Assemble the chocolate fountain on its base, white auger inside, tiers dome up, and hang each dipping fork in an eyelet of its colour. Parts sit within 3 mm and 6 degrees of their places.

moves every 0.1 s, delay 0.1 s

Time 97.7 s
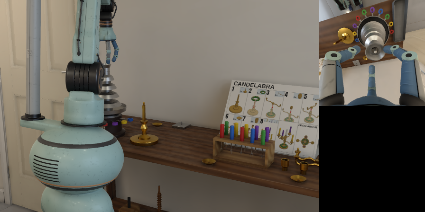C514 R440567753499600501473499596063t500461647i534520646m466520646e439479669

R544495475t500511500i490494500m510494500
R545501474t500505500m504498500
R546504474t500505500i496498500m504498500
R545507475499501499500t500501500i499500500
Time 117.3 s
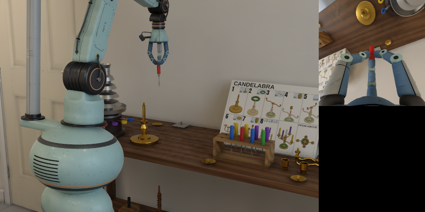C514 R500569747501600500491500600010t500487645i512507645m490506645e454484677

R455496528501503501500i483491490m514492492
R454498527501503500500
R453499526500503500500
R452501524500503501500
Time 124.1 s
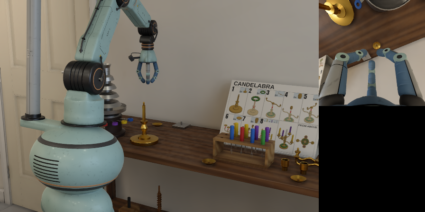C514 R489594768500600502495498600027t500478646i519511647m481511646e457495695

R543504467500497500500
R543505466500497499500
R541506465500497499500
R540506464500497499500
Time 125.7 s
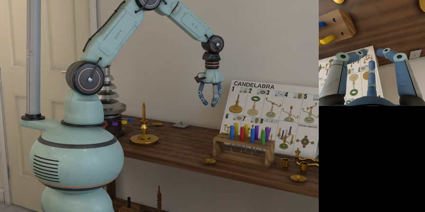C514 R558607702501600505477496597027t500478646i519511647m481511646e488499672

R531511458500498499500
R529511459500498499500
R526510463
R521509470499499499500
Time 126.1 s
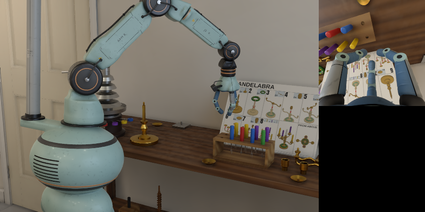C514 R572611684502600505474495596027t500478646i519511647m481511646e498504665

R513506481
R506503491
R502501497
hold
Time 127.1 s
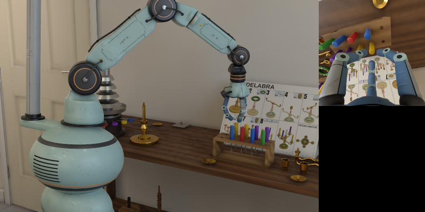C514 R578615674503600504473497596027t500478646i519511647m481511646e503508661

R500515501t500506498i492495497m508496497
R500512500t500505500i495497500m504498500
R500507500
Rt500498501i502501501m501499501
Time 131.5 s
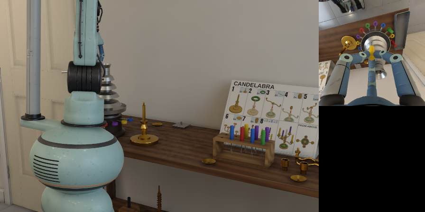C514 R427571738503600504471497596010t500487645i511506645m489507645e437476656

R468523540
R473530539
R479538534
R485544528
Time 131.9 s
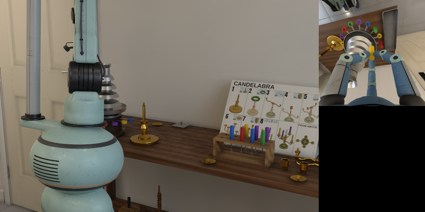C514 R414579753503600504470497595010t500487645i511506645m489507645e431481677

R491543519
R495538511
R498525505
R499513502
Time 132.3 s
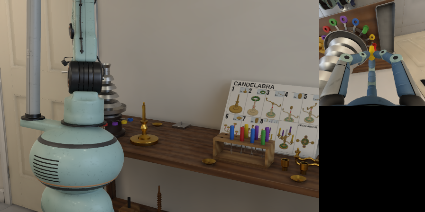C514 R408599764503600505470497595010t500487645i511506645m489507645e427489691

R500505501t500510495i487492493m511493494
R500502500t500508496i490494494m508495495
Rm509495495
hold
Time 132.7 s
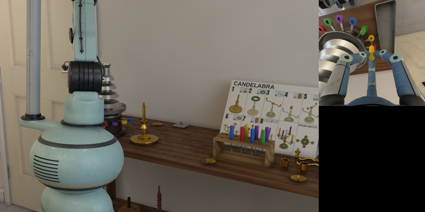C514 R408602764503600505470496595010t500487645i511507645m489507645e427490693

Ri490493494
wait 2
R500502499
R499505497
R499509497
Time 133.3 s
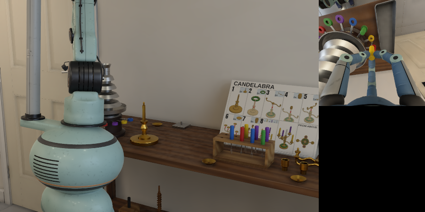C514 R408602764502600505470496595010t500487645i511507645m488507645e427490693

R499514498
R500522500498500500500
R501528502497500501500
R501529503
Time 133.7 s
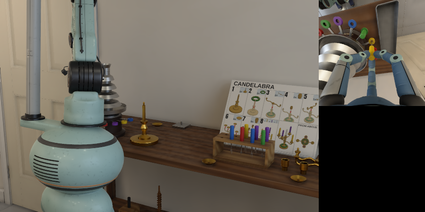C514 R408609763503600504470497595010t500487645i511507645m488507645e426492696

R501525502499500501500
R500518500499500500500
R500510500
R500504500
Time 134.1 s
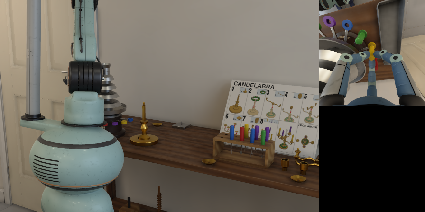C514 R408619764501600501470499595010t500487645i511507645m488507645e425497703

hold
R500500500
hold
Rt500506497i492495496m507496497
Rt500502499i497498499m502499499
Rt500499500i501501500m499501500
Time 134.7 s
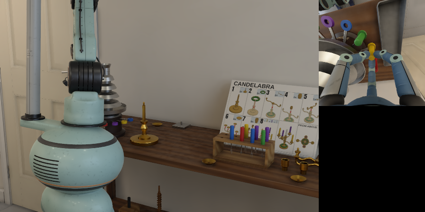C514 R408621764502600501470499595012t500486646i512507646m488507645e425498704

Rt500497500i503502500m497502500
Rt500497500
Rm498501500
Rt500498500i502501500
Rt500498501i503501501m498501501
Rt500498501i503501501m498501501
Rt500498501i502501501m498501501
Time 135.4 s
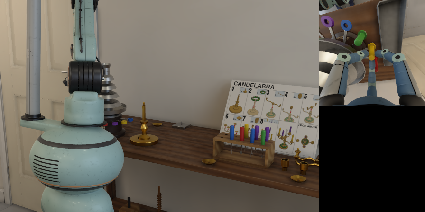C514 R408621764502600501470499595020t500481646i516509646m484509646e425498704

R500499500
R500496500i501501500
R500492499t500498500i502501500m498501500
R498482495i502501500
R497472489
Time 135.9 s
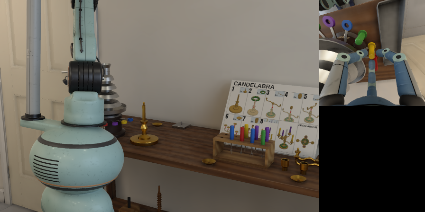C514 R408620764502600501470499595024t500480647i517510646m483510646e425497703

R497465478
R498465468
R504469459
R512476455
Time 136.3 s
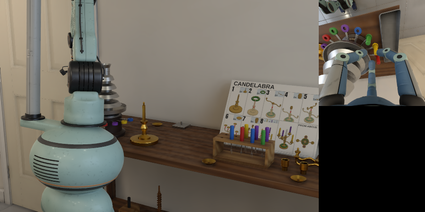C514 R407605755502600502470499595027t500478647i519511647m482511646e427488690

R520483455
R527488456
R533492458
R536494461
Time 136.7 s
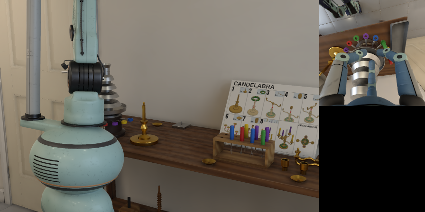C514 R415597735501600502470498595027t500478647i519511647m482511646e433479670

R539497464498500500500
R541499466
R544500468499500500500
R545500470
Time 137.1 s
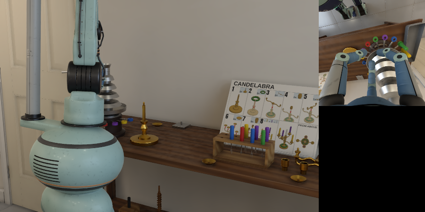C514 R430595721501600501470499595027t500478647i519511647m482511646e438476653

R546501472
R547503473
R547504475
R547503476
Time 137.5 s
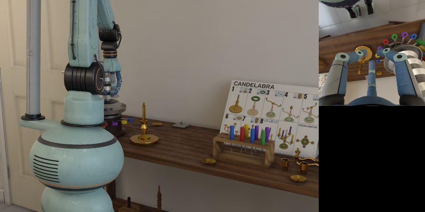C514 R449596708500600501470499595027t500478647i519511647m482511646e436475643

R548504477
R549505478
R551505479
R551505479
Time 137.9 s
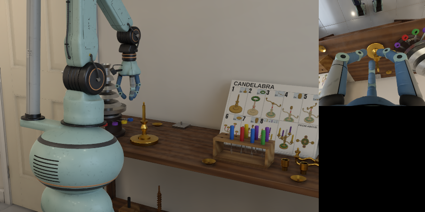C514 R473598696500600501470499595027t500478647i519511647m482511646e434475646

R552506479
R551507481499500500500
R552507482
R551507482
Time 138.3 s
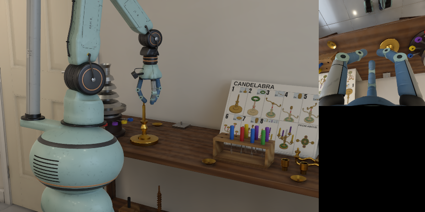C514 R492600688500600501470499595027t500478647i519511647m482511646e443476654

R551507482
R553508483
R553508484
R553509484
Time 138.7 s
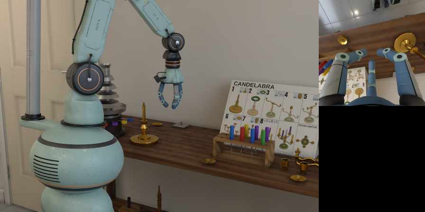C514 R517603679499600500470499595027t500478647i519511647m481511646e458480659

R552509484
R552509485
R552510486
R552510486
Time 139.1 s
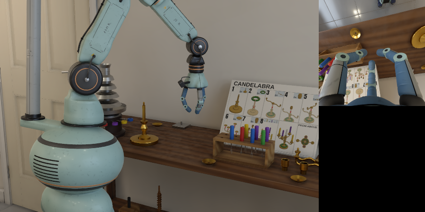C514 R539606673499600500470500595027t500478647i519511647m481511646e475487660

R552511487
R550512488
R544513489
R535512492
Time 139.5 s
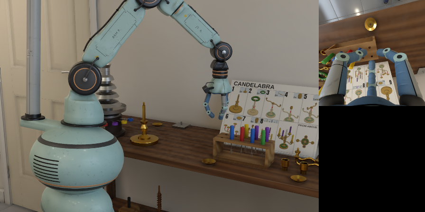C514 R562611667499600500470500595027t500478647i519511647m481511646e492497659

R522508495
R510504498
R504501499
hold
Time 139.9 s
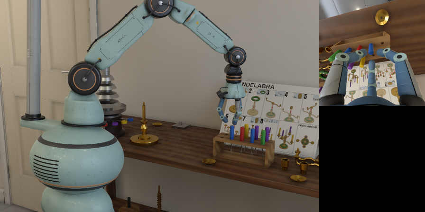C514 R572614665500600500470500595027t500478647i519511647m481511646e500504658

hold
hold
hold
R500502501
R500506501t500506500i495497500m504497500
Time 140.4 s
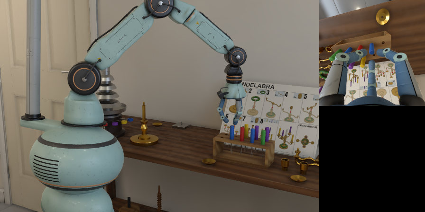C514 R572614664500600500470500595027t500478647i519511647m481511646e500504658

R500511500t500503499i498499499m501499499
R500514500t500506498i492495497m508496497
R500512500t500505500i496498500m504498500
R500507500t500503501m502499501
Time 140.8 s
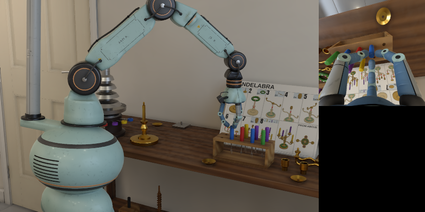C514 R572619665500600500470500595019t500483646i515509646m485509645e502506658

R500503500t500500501i498499502m501499502
Rt500497500i502501500m503498501
Rm504498500
Rt500507497i492496496m506496496
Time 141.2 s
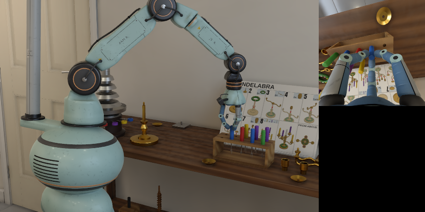C514 R572621665500600500470500595015t500483647i514508647m488507647e502507658

Rt500514495i484491492m512493492
R500497500t500517492i480488488m516491488
R500492500i482488489
R500480500i483488489
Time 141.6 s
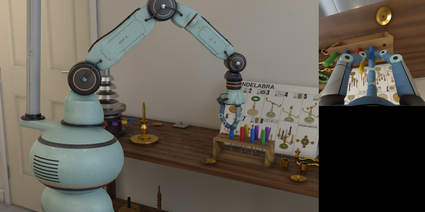C514 R573620665500600500470500595010t500486646i511508646m490506645e502507658

R499467500m515491490
R494457502
R487454505501499500500
R474458510501498501500
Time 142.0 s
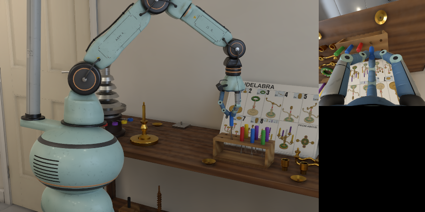C514 R571604665501600500469500595009t500486646i511508646m490506645e496501658

R462468514500497501500
R456475517500496500500
R453480518500496500500
R451484519500496501500
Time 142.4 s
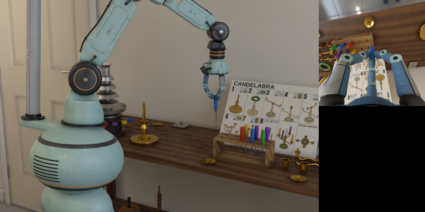C514 R557592671501600501465500594009t500486646i511508646m490506645e480489658

R451486520500496501500
R451487521500495501500
R451489521500495501500
R451490521500495501500
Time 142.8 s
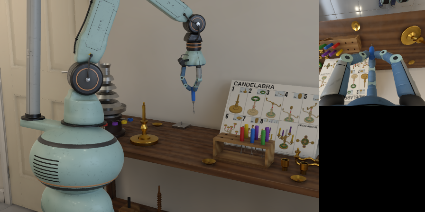C514 R532584681501600500459500591009t500486646i511508646m490506645e461480658

R450491521500495501500
R450492522500495501500
R450492523500495501500i483487489m514492491
R450493523500495501500
